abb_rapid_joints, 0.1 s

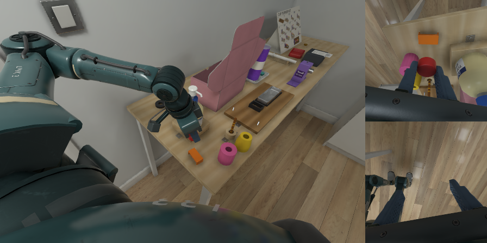R joints 98 74 -88 115 -84 98 25, 387 -341 227, -1 0 -100, 28 -96 0, 84. L joints 93 68 -101 135 74 -67 34, 375 202 151, 27 -19 -94, 58 81 1, 32. Torso joints 384. Base. Head 35 46. Camera 95 47 534, 57 40 -72, 58 -81 0
T_ROB_R: MoveAbsJ [97.8,74.1,-88.2,115.0,-83.8,98.0,25.3], vmax, fine, tool0;
T_ROB_R: g_MoveTo 83.5;
T_ROB_L: MoveAbsJ [93.1,67.9,-101.1,135.1,73.8,-67.1,34.4], vmax, fine, tool0;
T_ROB_L: g_MoveTo 31.6;
Set_torso [384.4];
Set_base [0.0,0.0,0.0];
Set_head [35.5,45.8];

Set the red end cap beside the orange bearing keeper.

T_ROB_R: MoveAbsJ [98.0,74.0,-88.1,114.9,-83.7,98.2,25.3], vmax, fine, tool0;
T_ROB_L: MoveAbsJ [88.3,58.6,-103.7,126.5,68.5,-62.2,35.3], vmax, fine, tool0;
T_ROB_L: g_MoveTo 0.1;
Set_torso [383.3];
Set_base [0.0,0.3,0.0];
Set_head [35.3,45.8];
